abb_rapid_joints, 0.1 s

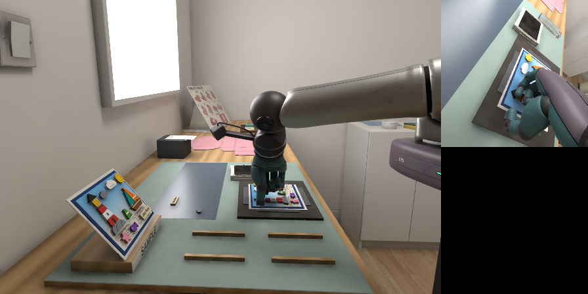R joints -56 81 -81 98 53 69 75, 507 -28 845, 4 11 -99, -29 -95 -11, 12, tips 18 28 107, 18 66 106, 6 44 74, -10 40 66, -22 39 59. Torso joints 657. Base. Camera 703 597 1123, -16 -96 -22, -99 17 -2
MoveAbsJ [-55.6,81.5,-81.0,97.6,53.0,69.4,74.7], vmax, fine, tool0;
g_MoveTo 11.8;
Set_thumb [17.7,27.7,106.6];
Set_index [18.1,65.5,106.0];
Set_middle [6.1,43.6,74.1];
Set_ring [-10.1,40.3,65.8];
Set_little [-21.6,38.7,59.3];
Set_torso [656.6];
Set_base [0.0,0.0,0.0];

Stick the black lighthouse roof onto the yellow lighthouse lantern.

MoveAbsJ [-55.5,81.6,-80.6,97.4,53.3,69.4,74.8], vmax, fine, tool0;
g_MoveTo 11.6;
Set_thumb [17.6,27.8,106.6];
Set_index [17.0,65.5,108.8];
Set_middle [6.1,43.6,74.3];
Set_ring [-10.2,40.2,65.5];
Set_little [-20.8,39.0,58.9];
Set_base [0.0,0.1,0.0];
